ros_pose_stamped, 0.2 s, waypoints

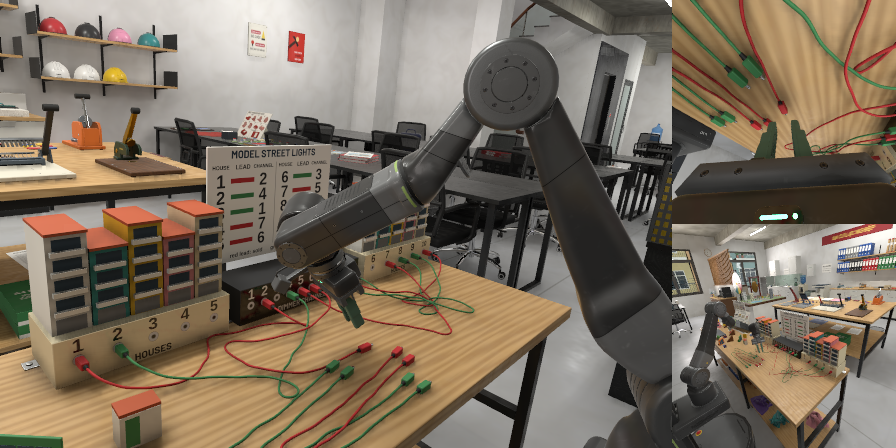R 553 56 77, -15 -47 -87, 96 -29 -1, 20. Base. Camera 50 663 466, 66 -71 -26, -71 -70 8
pose: {position: {x: 0.5534, y: 0.0561, z: 0.0768}, orientation: {x: 0.777, y: 0.574, z: -0.209, w: 0.151}}
gripper: {position: 0.0198}
base: {forward: 0.0000, left: 0.0000, turn_left: 0.000}

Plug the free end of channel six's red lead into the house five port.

pose: {position: {x: 0.5474, y: 0.0427, z: 0.0602}, orientation: {x: 0.742, y: 0.619, z: -0.199, w: 0.164}}
base: {forward: 0.0002, left: 0.0000, turn_left: 0.000}
